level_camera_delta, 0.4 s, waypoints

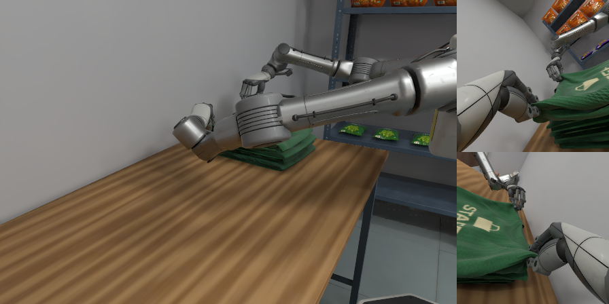R 90 341 1434, -22 97 -14, -84 -26 -48, 0, tips 18 44 133, 25 60 136, 6 60 135, -11 54 132. L -66 353 1181, 11 63 77, -9 77 -63, 0, tips 17 -40 135, 27 -54 136, 6 -54 137, -11 -51 132. Base. Camera 475, 0 36 93, 100 0 0

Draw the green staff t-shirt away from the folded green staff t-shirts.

R498506500500500500499t501515494i498489496m500495498r500500500 L498509501503499500501t503478492i496513495m500509496r500500500 B500500500
